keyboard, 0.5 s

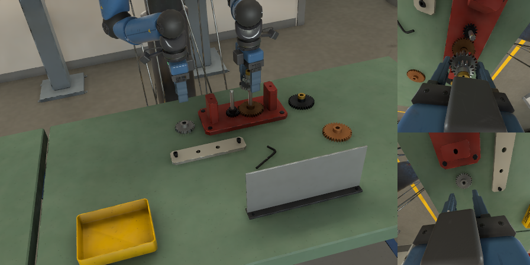R -117 676 1032, 0 100 0, 22 0 -98, 40. L 92 685 1080, 0 100 0, -34 0 94, 63. Base. Camera 807, -6 63 78, 100 10 0

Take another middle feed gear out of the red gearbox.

R> d61 f1 w13 L> d53 r6 w35 e2 x11
